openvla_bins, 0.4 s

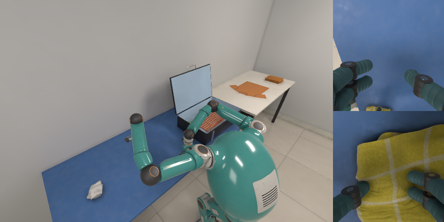R 160 354 1246, 2 82 58, 89 -27 36, 48, tips 0 -33 146, 12 32 146, -12 32 146. L -161 240 1005, 2 82 57, -46 -50 74, 40, tips 0 29 145, 12 -28 146, -12 -28 146. Base. Camera 1011, -1 -83 -56

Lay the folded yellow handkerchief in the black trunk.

128 129 129 128 128 128 79 128 132 128 128 124 128 128 124 128 128 128 128 128 128 128 81 128 128 128 128 128 128 128 128 128 128 128 128
